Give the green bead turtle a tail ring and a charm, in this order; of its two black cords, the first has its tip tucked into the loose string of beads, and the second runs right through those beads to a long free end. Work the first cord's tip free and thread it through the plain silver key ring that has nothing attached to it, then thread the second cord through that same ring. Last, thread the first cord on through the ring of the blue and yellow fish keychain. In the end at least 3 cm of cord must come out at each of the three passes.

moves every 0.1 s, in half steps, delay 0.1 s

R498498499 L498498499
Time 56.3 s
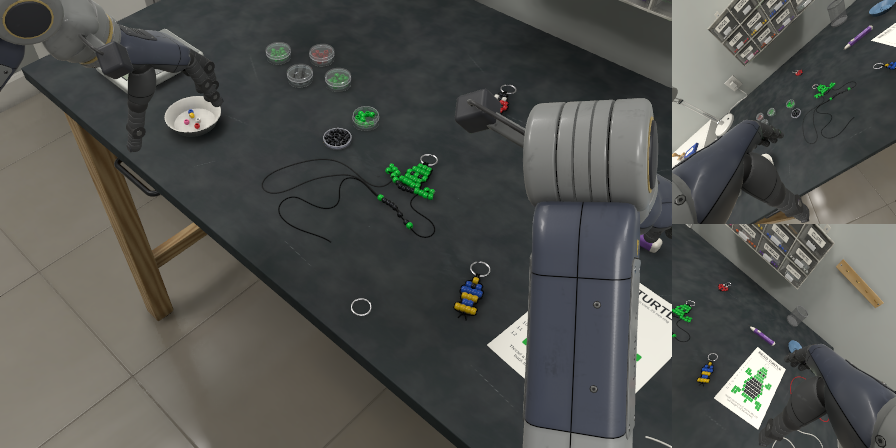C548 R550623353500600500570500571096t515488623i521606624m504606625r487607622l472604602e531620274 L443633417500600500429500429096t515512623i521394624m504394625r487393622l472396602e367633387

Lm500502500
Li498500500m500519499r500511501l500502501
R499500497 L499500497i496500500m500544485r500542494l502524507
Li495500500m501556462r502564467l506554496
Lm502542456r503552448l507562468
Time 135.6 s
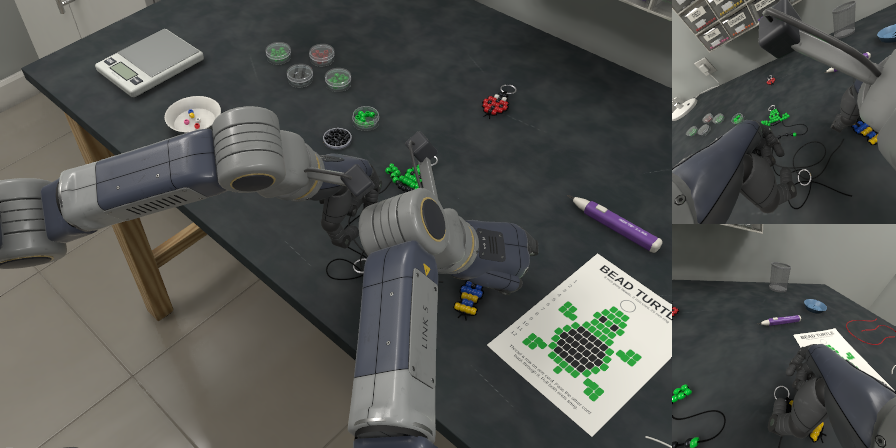C548 R536673391499591542600500504022t517521606i516573608m506543574r490540566l479539560e503642291 L498663397518598489450500414007t517469606i518436608m506457574r490460566l478461560e402642382

R498516499
R501512498
R499506497
hold
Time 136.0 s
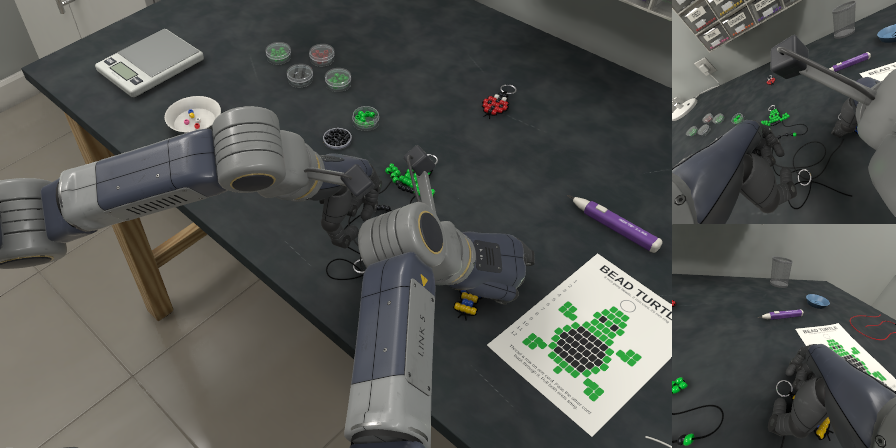C548 R536677391499591542600500504022t517521606i516573608m506543574r490540566l479539560e502642291 L498663397518598489450500414007t517469606i518436608m506457574r490460566l478461560e402642382

R498500499
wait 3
R498502499t500504500i500496500
Rt500505500i500495500
R498504499
Ri501495500
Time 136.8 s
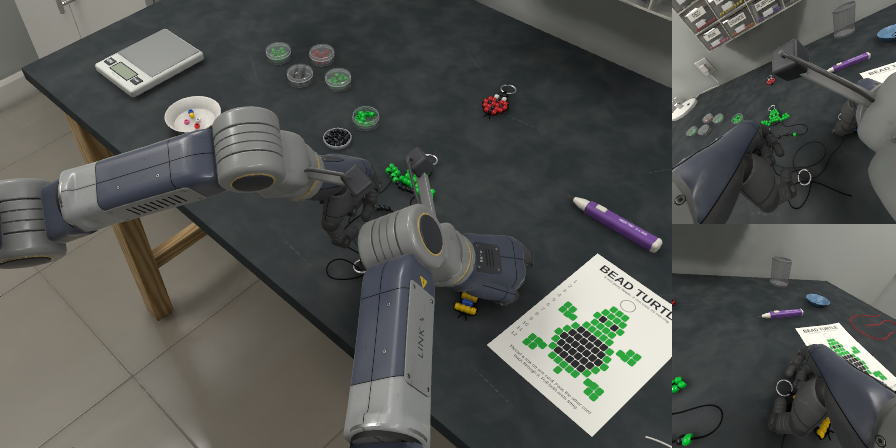C548 R536677391499591542600500504016t517525606i517569607m506543574r490540566l479539560e502643291 L498663397518598489450500414007t517469606i518436608m506457574r490460566l478461560e402642382

Ri501495500
Rt500502500
Rt500503501i500495501
Rt500504501i500496501
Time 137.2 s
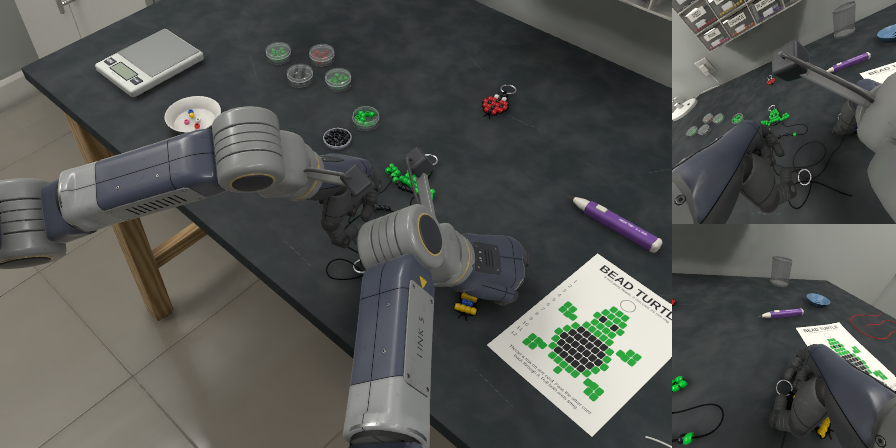C548 R536677391499591542600500504012t518527606i518564607m506543574r490540566l479539560e502643291 L498663397518598489450500414007t517469606i518436608m506457574r490460566l478461560e402642382

Rt500499500i499500500
Rt500502499i501498498m500500499r500500499l500500499
Rt500505498i501496497m500500497r500500497l500500497
Rt500506498i501495497l501500497
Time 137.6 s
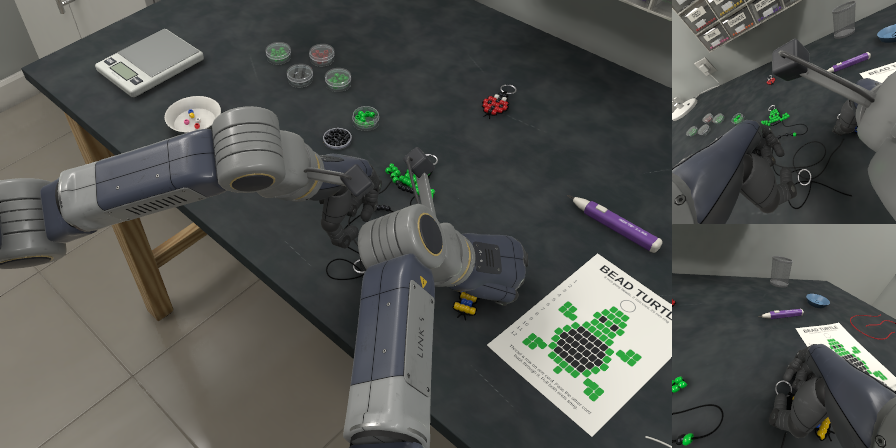C548 R536677391499591542600500504011t518527606i518563608m506543573r490540566l479539559e502643291 L498663397518598489450500414007t517469606i518436608m506457574r490460566l478461560e402642382

Ri501494497m500500497r500500497
Rt499505498i501492497m500500497r500500497l501501497
Rm500500497
Rm500500497r500500497
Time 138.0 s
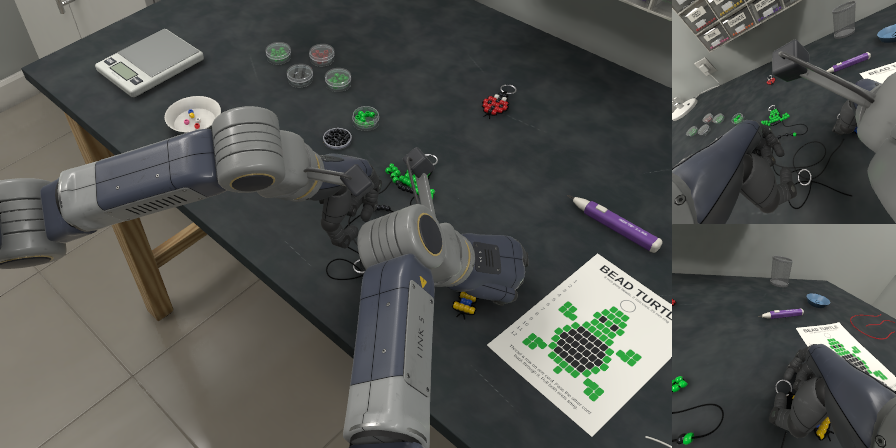C548 R536677391499591542600500504010t518528606i518564608m506544569r490540562l479539556e502643291 L498662397518598489450500414007t517469606i518436608m506457574r490460566l478461560e402642382

Rm500500497r500500497l500500498
hold
Rm500500497r500501497l500500498
hold
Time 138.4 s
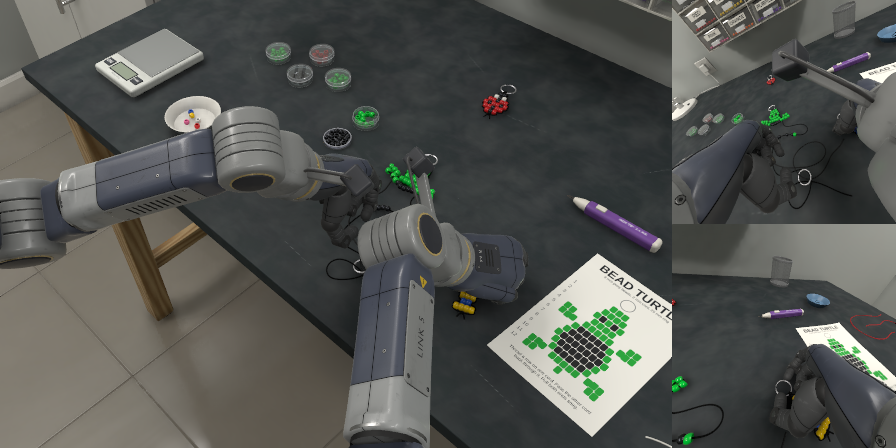C548 R536677391499591542600500504010t518528607i518564608m506544565r491541558l479540553e502643291 L498662397518598489450500414007t517469606i518436608m506457574r490460566l478461560e402642382

hold
R499494497m500501498r499501499l500501499
R499480497
R501466498i501493497m500501499r499501499
R501458498t499502498i501495498r500501499l500501499
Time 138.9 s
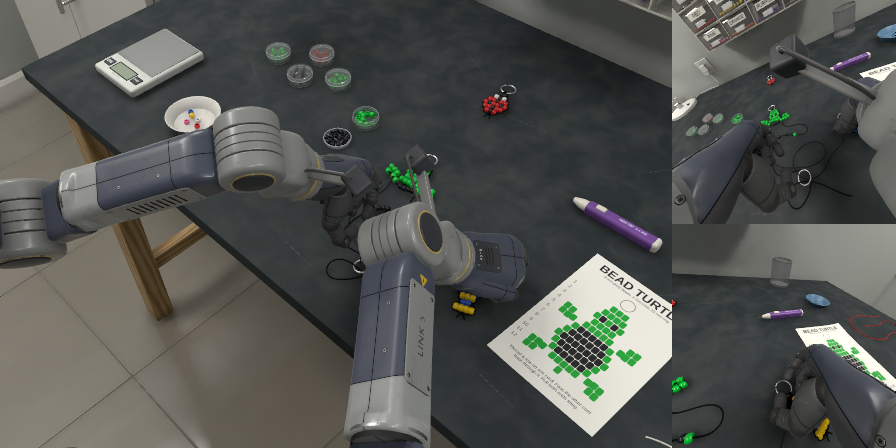C548 R536675391499591542600500504011t518528607i518564608m506544563r490542557l479541552e502642291 L498663397517598489450500414007t517469606i518436608m506457574r490460566l478461560e402642382

R499452497i501496498m500500502r500501501l500500501
R498452496500498500500m500500503r500500502 L499500497500498500500
R498460489502490501500l501499502 L501502496502494501500
R498470482502482501500m500500502 L503504492502490504500
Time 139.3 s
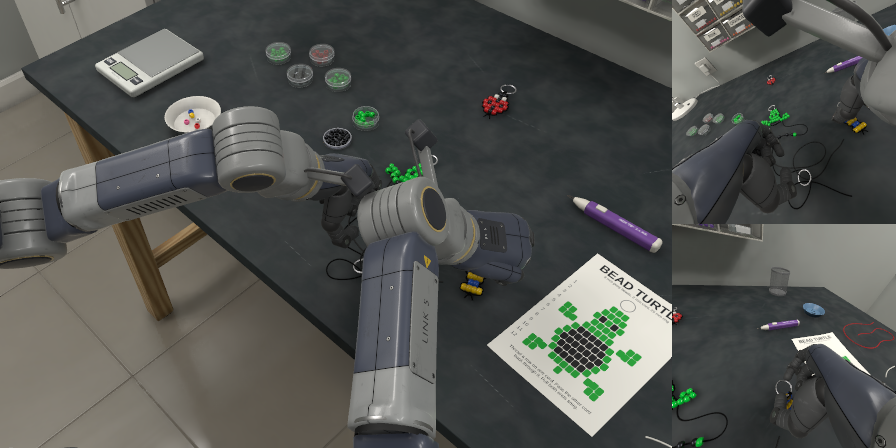C548 R536666391499591542600500504011t518528607i518564608m506545564r490542557l478541552e504641292 L498663397518598489450500413007t517469606i518436608m506457574r490460566l478461560e402642382

R497484472502474501500 L509508487502484508500
R496494466503468502500 L512510482503478509500
R495496463503466502500e498516448 L513512480504472512500
R495496463503466502500 L514514478504470512500
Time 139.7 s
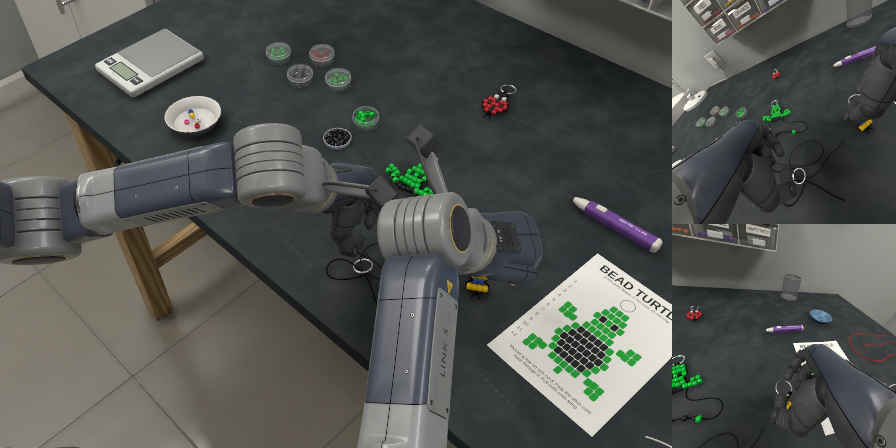C548 R535662385488590542597501526011t518529607i518564608m506545566r490542558l479540553e503645281 L500665394513599494463499407007t517469606i518436608m506457574r490460566l478461560e411640382

R495498463503466502500 L514514478504472512500
R494498465502464501500 L513514480504472512500
R494496465502464501500 L513514480504472512500
R495496463503466502500 L511512479503474509500
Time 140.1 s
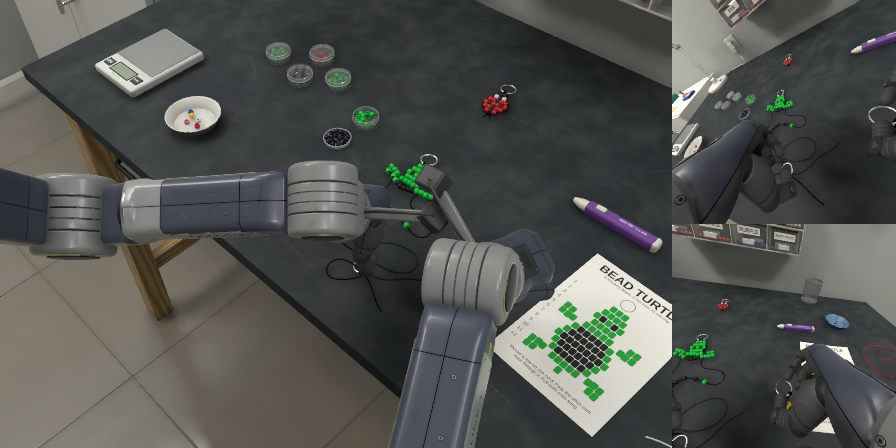C548 R534661377476589539586501551011t518529607i518564608m506545566r490542558l479540553e501647273 L503668390504600498485499401007t517469606i518436608m506457574r490460566l478461560e424636380

R495496463503466502500 L506506487503484507500
R494496465502466501500
R492496464502464501500
R494496465503464502500
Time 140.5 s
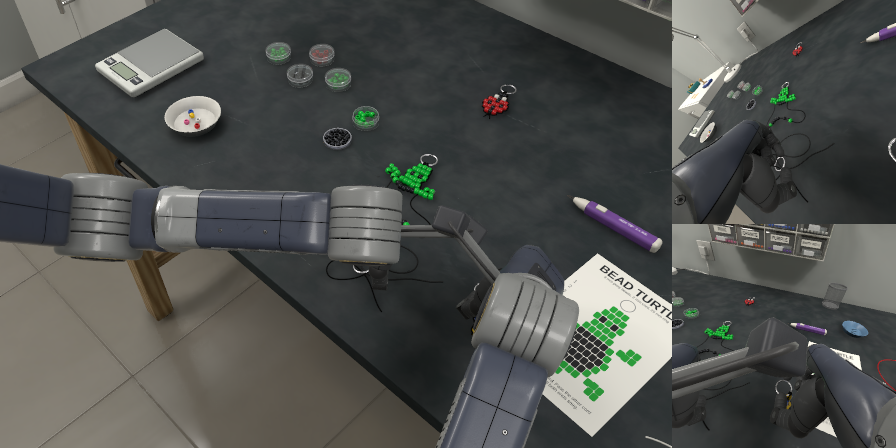C548 R533661370467588534573501569011t518529607i518564608m506545566r490542558l479540553e501648268 L504670387500600500495500400007t517469606i518436608m506457574r490460566l478461560e428635378

R494496465503466502500r500500501l500500501 L498500499
R495496468502468501500e518490483
R496496481500480500500
R497498493
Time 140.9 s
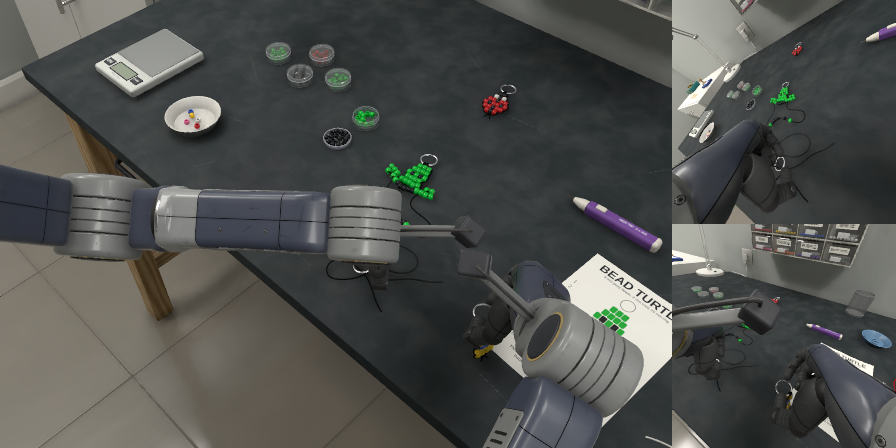C548 R531660362458587526552500585011t518529607i518564608m506545566r490542559l478540554e503647264 L504670387500600500495500400007t517469606i518436608m506457574r490460566l478461560e428635378

hold
hold
hold
R498498499
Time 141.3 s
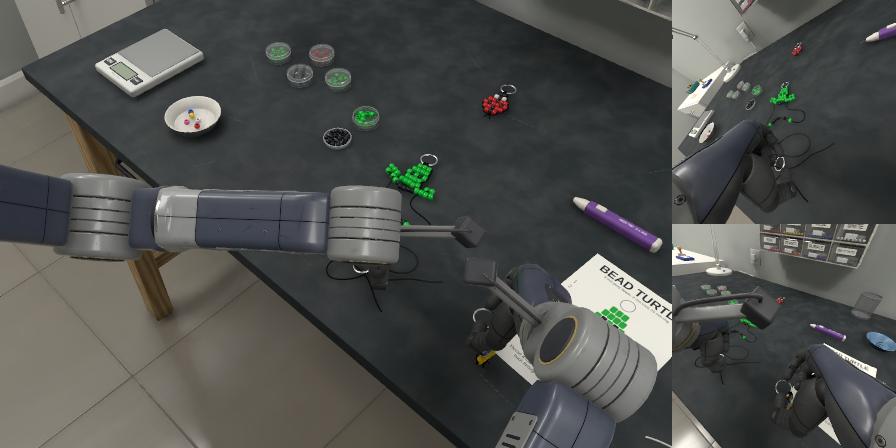C548 R531660361457587525550500587011t518529607i518564608m506545566r490542559l478540554e503646264 L504670387500600500495500400007t517469606i518436608m506457574r490460566l478461560e428635378

hold
hold
hold
hold
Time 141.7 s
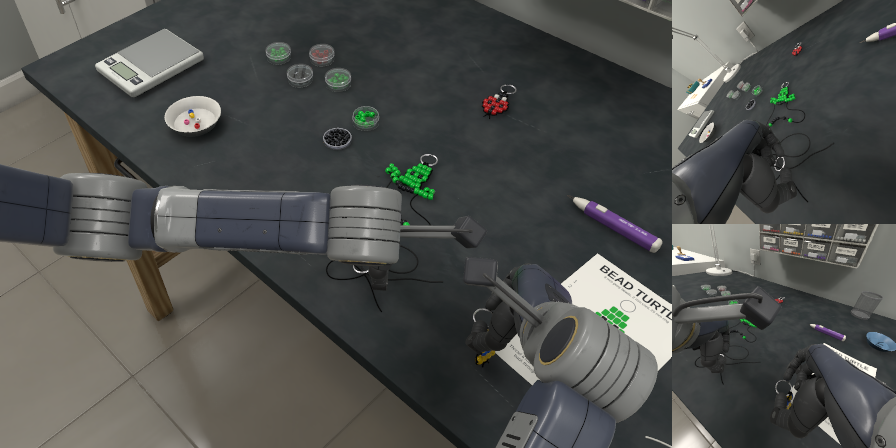C548 R531660361457587525550500587011t518529607i518564608m506545566r490542559l478540554e503646264 L504670387500600500495500400007t517469606i518436608m506457574r490460566l478461560e428635378

L497516501e498500503
L496532502t501498499i501503499m500500499r500500499l501500499
L496530502t501500500i500501500m500500501r500499500
L497522501t500498499i500503499m500500499r500500499
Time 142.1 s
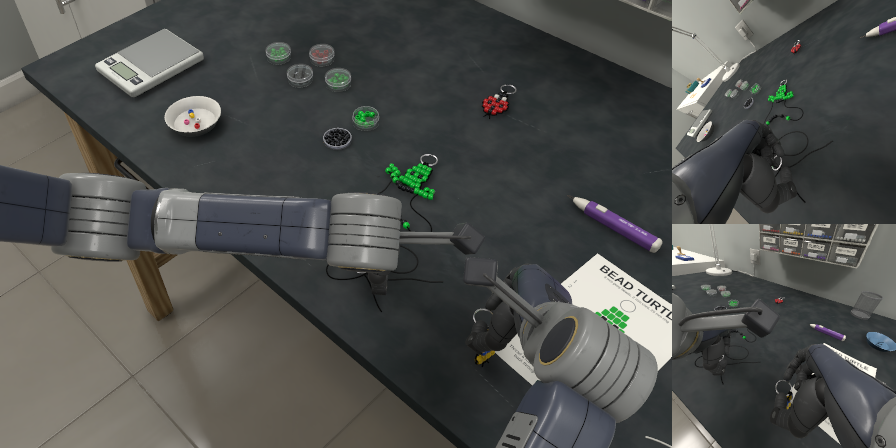C548 R531660361457587525550500587011t518529607i518564608m506545566r490542559l478540554e504646264 L504674388500600500495500400006t518468606i518438607m506457573r490460565l479461560e427636378

L498516499t500500501i500500501m500500501r500500501
L498512499t500499500i500502500r499500500
Lt500501501i500499501r500500501l500500501
Lt499500500i500499501
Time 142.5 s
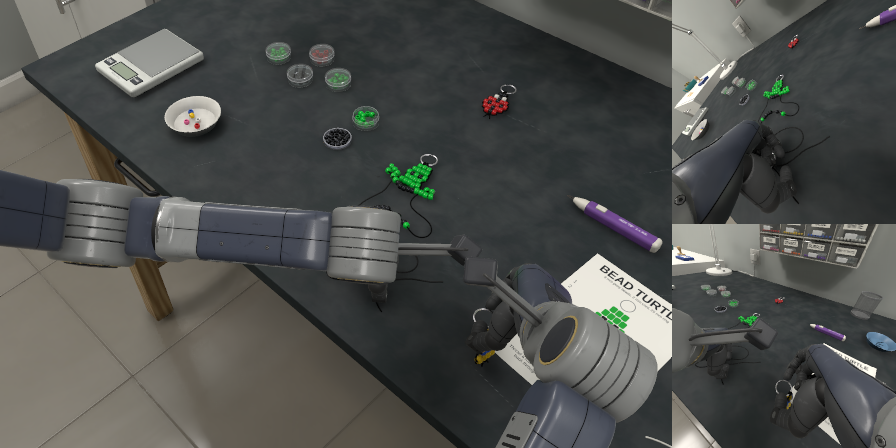C548 R531660361457587525550500587011t518529607i518564608m506545566r490542559l478540554e504646264 L504677388500600500495500400004t518468606i518439607m507457574r490460566l479461559e426637378

hold
hold
Lt500495500i500504501
hold
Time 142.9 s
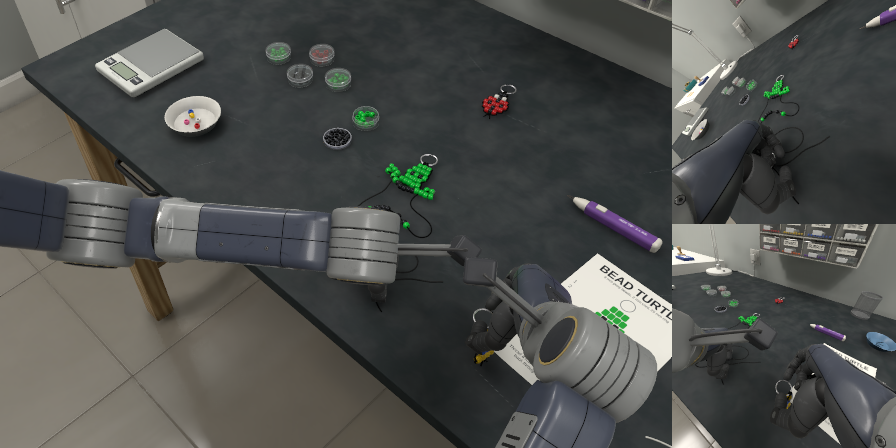C548 R531660361457587525550500587011t518529607i518564608m506545566r490542559l478540554e504646264 L504677388500600500495500400004t517467606i518439607m507457574r490460566l479461560e426637378

Li500504500
L497504498i500505500
hold
Lt500501500i500504501
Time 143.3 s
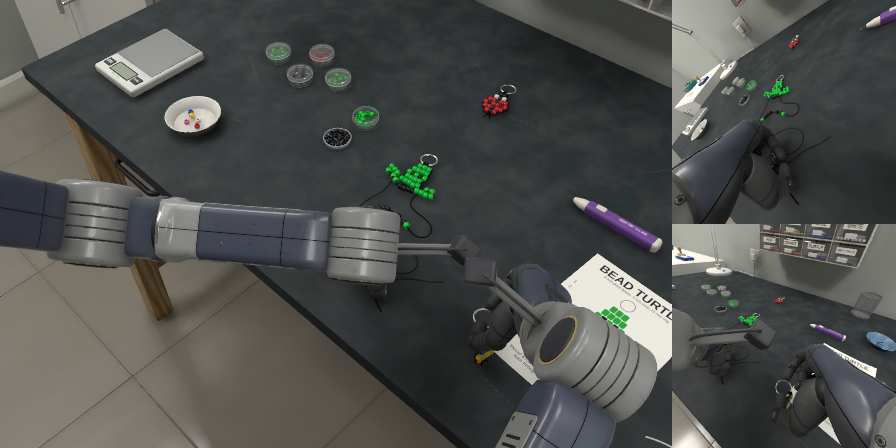C548 R531660361457587525550500587011t518529607i518564608m506545566r490542559l478540554e504646264 L504677388500600501495501400000t517462606i519445607m507457574r490460566l479461560e426637378

Lt500504500i500504501
hold
Li500504500
Li500504500
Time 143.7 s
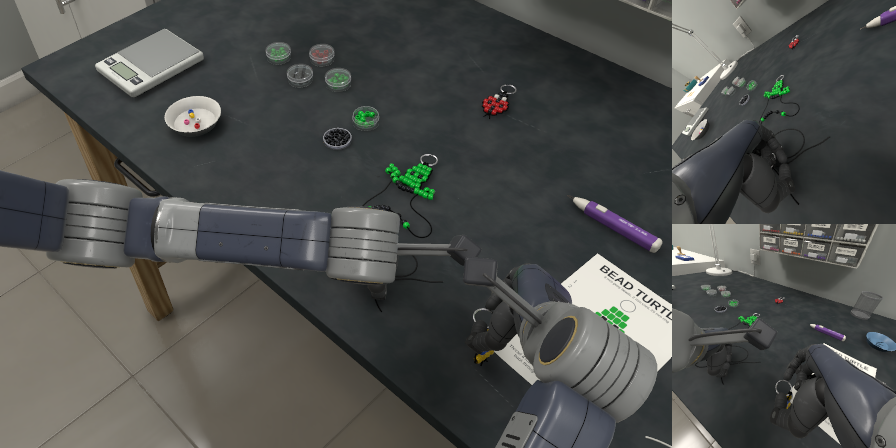C548 R531660361457587525550500587011t518529607i518564608m506545566r490542559l478540554e504646264 L504677388500600501495501400000t517466606i519449607m507457574r490460566l479461560e426637378

Lt500498500i500501500r500500499l500500499
Lt501494499i501502499m500500497r500500497l500500498
Lt501492498i501503498l501500497
Lm500500497r500500497
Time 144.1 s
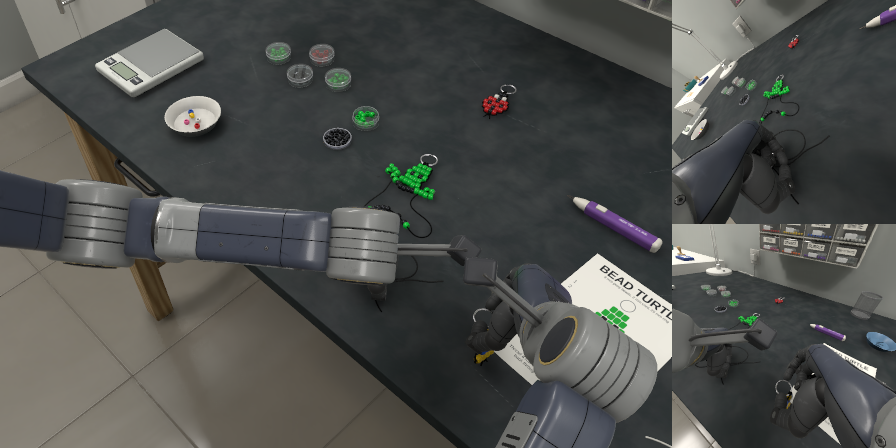C548 R531660361457587525550500587011t518529607i518564608m506545566r490542559l478540554e504646264 L504677388500600500495500400000t517464606i520452606m507457574r490460565l479461559e426637378

Li500504498m500500497r500500497l501500497
Lt500494498m500500497r500500497
Lm500500497r500500497l500500498
L497500501m500500497r500500497l500500498
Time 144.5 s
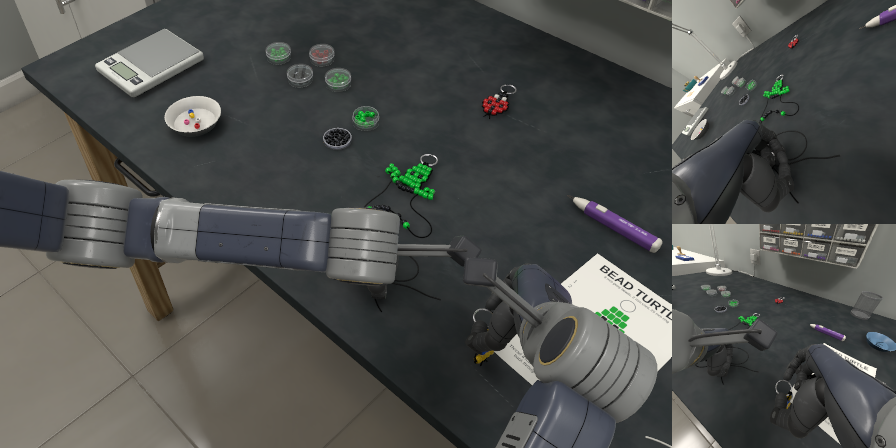C548 R531660361457587525550500587011t518529607i518564608m506545566r490542559l478540554e504646264 L504677388500600500495500400000t517462606i520452606m507457569r491460561l479461556e426637377

L497492501m500500497l500500498
L497486501t501494497i501505497m500500497r500499497l500499498
L498480499m500500497l500499498
L498480499m500499498
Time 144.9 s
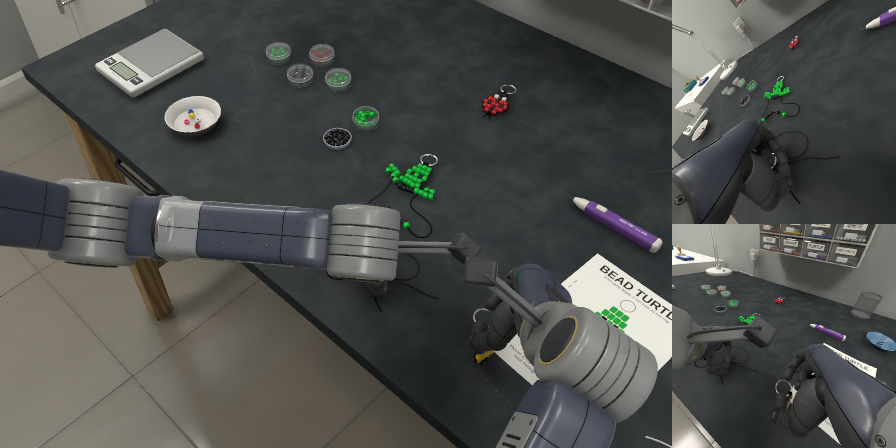C548 R531660361457587525550500587011t518529607i518564608m506545566r490542559l478540554e504646264 L504676388500600500495500400000t517462607i520452607m507457566r491460558l479460553e426636378

Lm500499498r499499499l500499499
Lm500499499l500499499
Lm500499499r499498499
Ll500499499
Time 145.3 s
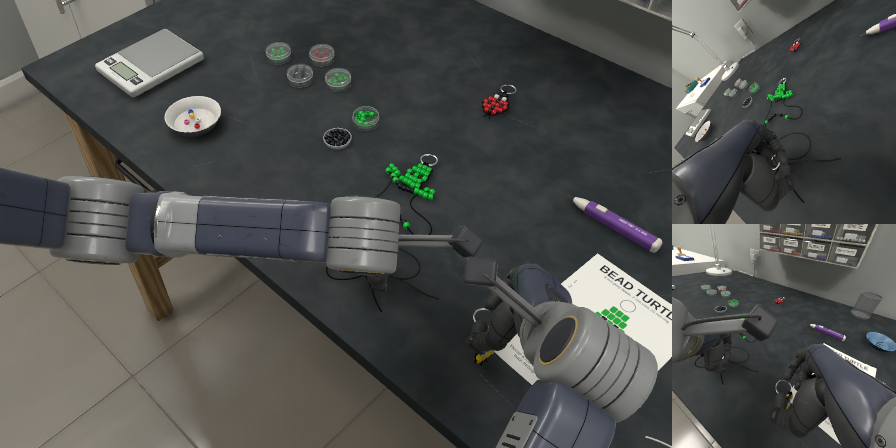C548 R531660361457587525550500587011t518529607i518564608m506545566r490542559l478540554e504646264 L504674388500600500495500400000t518462607i520452607m507456563r490459557l478459551e427636378

hold
hold
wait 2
L504494505499508494500
L511490509498518492500
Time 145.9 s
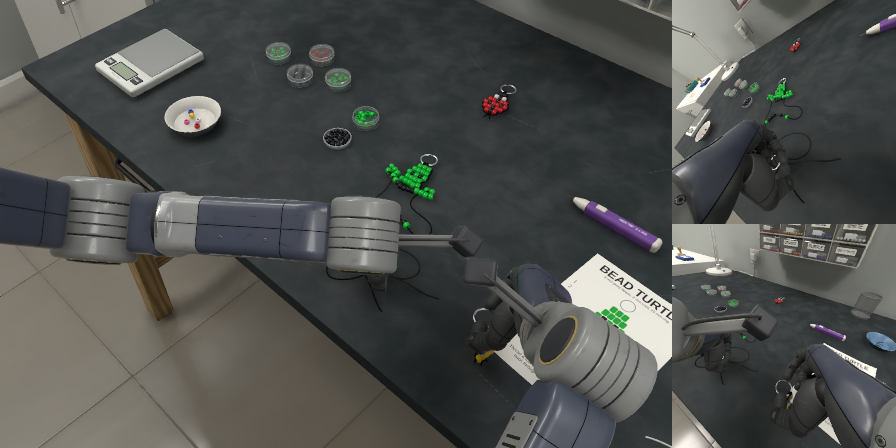C548 R531660361457587525550500587011t518529607i518564608m506545566r490542559l478540554e504646264 L504674388500600500494500400000t518462607i520452607m507455563r490457556l478458551e426636378

L511488512498520492500
L511488512498520492500
L512488510498522489500
L511486509498524489500e477500516
